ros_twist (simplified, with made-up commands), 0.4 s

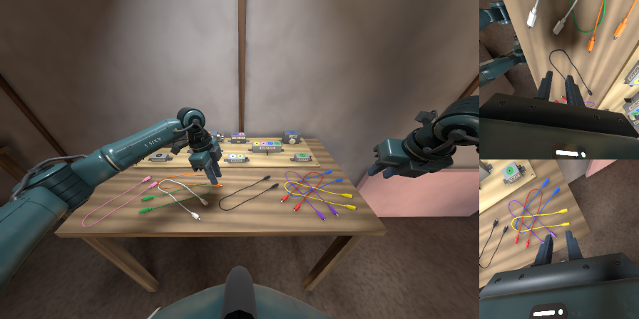R 436 -384 214, 41 -11 -91, -26 -97 0, 26. L 504 79 130, -8 -24 -97, 97 -26 -1, 26. Base. Head 0 38. Camera 116 0 511, 79 0 -62, 0 -100 0

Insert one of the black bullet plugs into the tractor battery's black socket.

right_twist: {linear: {x: 0.000, y: 0.000, z: 0.000}, angular: {x: 0.00, y: 0.00, z: 0.00}}
right_gripper: {position: 0.026}
left_twist: {linear: {x: 0.047, y: -0.176, z: -0.043}, angular: {x: -0.40, y: 0.06, z: 0.60}}
left_gripper: {position: 0.026}
cmd_vel: {linear: {x: 0.000, y: 0.000}, angular: {z: 0.000}}
head: {pan: 0.00, tilt: 0.00}
